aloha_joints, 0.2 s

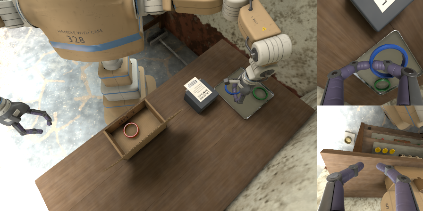R joints 124 40 -114 109 -60 16 30, 437 -215 971, 20 26 -94, -67 74 6, 26, tips 0 -21 146, 0 21 147. L joints 125 64 -131 67 -85 16 83, 358 598 914, 0 1 -100, -100 9 0, 1, tips 0 11 129, 0 -7 129. Torso joints 451. Base. Camera 633 251 1585, -36 0 -93, 9 100 -3
[2.182, 1.125, -2.293, 1.167, -1.486, 0.278, 1.446, 0.01, 0.000, 0.011, 0.129, 0.000, -0.007, 0.129, 2.157, 0.705, -1.992, 1.903, -1.052, 0.272, 0.532, 0.21, 0.000, -0.021, 0.146, 0.000, 0.021, 0.147, 0.451, 0.000, 0.000, 0.000]

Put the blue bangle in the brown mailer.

[2.246, 1.089, -2.280, 1.434, -1.486, 0.294, 1.654, 0.00, 0.000, 0.007, 0.127, 0.000, -0.002, 0.126, 2.158, 0.706, -1.991, 1.906, -1.052, 0.270, 0.534, 0.21, 0.000, -0.021, 0.146, 0.000, 0.021, 0.147, 0.451, 0.000, 0.000, 0.000]
